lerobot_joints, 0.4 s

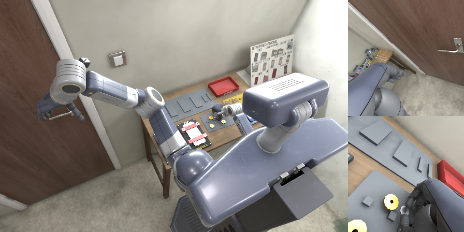R joints 54 6 -49 100 3 -67 1, 479 -241 861, 0 0 -100, 100 -8 0, 6, tips 17 32 107, 18 61 108, 6 44 74, -10 40 66, -21 39 59. L joints 10 107 44 73 -73 -107 -26, 423 528 1367, 0 0 -100, -59 -80 0, 96, tips 15 12 123, 21 -106 124, 4 -106 125, -13 -107 122, -28 -104 102. Torso joints 657. Base. Camera -95 392 1919, 53 -29 -80, -44 -90 4
{"right_j1.pos": 53.6, "right_j2.pos": 5.5, "right_j3.pos": -49.3, "right_j4.pos": 100.3, "right_j5.pos": 3.3, "right_j6.pos": -67.0, "right_j7.pos": 1.3, "right_grip.pos": 6, "right_thumb_x.pos": 17.4, "right_thumb_y.pos": 31.7, "right_thumb_z.pos": 106.7, "right_index_x.pos": 17.9, "right_index_y.pos": 61.5, "right_index_z.pos": 107.6, "right_middle_x.pos": 6.4, "right_middle_y.pos": 43.8, "right_middle_z.pos": 74.3, "right_ring_x.pos": -10.2, "right_ring_y.pos": 40.1, "right_ring_z.pos": 65.6, "right_little_x.pos": -21.2, "right_little_y.pos": 38.9, "right_little_z.pos": 59.5, "left_j1.pos": 9.7, "left_j2.pos": 107.2, "left_j3.pos": 43.7, "left_j4.pos": 72.6, "left_j5.pos": -73.2, "left_j6.pos": -106.7, "left_j7.pos": -25.8, "left_grip.pos": 100, "left_thumb_x.pos": 15.1, "left_thumb_y.pos": 12.0, "left_thumb_z.pos": 123.1, "left_index_x.pos": 21.1, "left_index_y.pos": -105.7, "left_index_z.pos": 124.2, "left_middle_x.pos": 4.0, "left_middle_y.pos": -106.2, "left_middle_z.pos": 125.3, "left_ring_x.pos": -12.5, "left_ring_y.pos": -106.9, "left_ring_z.pos": 121.5, "left_little_x.pos": -28.1, "left_little_y.pos": -104.4, "left_little_z.pos": 102.2, "t1.pos": 657.4, "forward.pos": 0.0, "left.pos": 0.0, "turn_left.pos": 0.0}

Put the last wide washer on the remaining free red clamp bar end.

{"right_j1.pos": 53.6, "right_j2.pos": 5.4, "right_j3.pos": -49.3, "right_j4.pos": 100.2, "right_j5.pos": 3.2, "right_j6.pos": -67.0, "right_j7.pos": 1.2, "right_grip.pos": 0, "right_thumb_x.pos": 17.5, "right_thumb_y.pos": 33.6, "right_thumb_z.pos": 105.0, "right_index_x.pos": 18.9, "right_index_y.pos": 57.7, "right_index_z.pos": 105.9, "right_middle_x.pos": 6.5, "right_middle_y.pos": 43.8, "right_middle_z.pos": 68.8, "right_ring_x.pos": -10.2, "right_ring_y.pos": 40.1, "right_ring_z.pos": 60.5, "right_little_x.pos": -20.3, "right_little_y.pos": 39.4, "right_little_z.pos": 55.8, "left_j1.pos": 9.7, "left_j2.pos": 107.2, "left_j3.pos": 43.7, "left_j4.pos": 72.6, "left_j5.pos": -73.2, "left_j6.pos": -106.7, "left_j7.pos": -25.8, "left_grip.pos": 100, "left_thumb_x.pos": 15.1, "left_thumb_y.pos": 12.0, "left_thumb_z.pos": 123.1, "left_index_x.pos": 21.1, "left_index_y.pos": -105.7, "left_index_z.pos": 124.2, "left_middle_x.pos": 4.0, "left_middle_y.pos": -106.2, "left_middle_z.pos": 125.3, "left_ring_x.pos": -12.5, "left_ring_y.pos": -106.9, "left_ring_z.pos": 121.5, "left_little_x.pos": -28.1, "left_little_y.pos": -104.4, "left_little_z.pos": 102.2, "t1.pos": 657.3, "forward.pos": -0.1, "left.pos": 0.0, "turn_left.pos": 0.0}
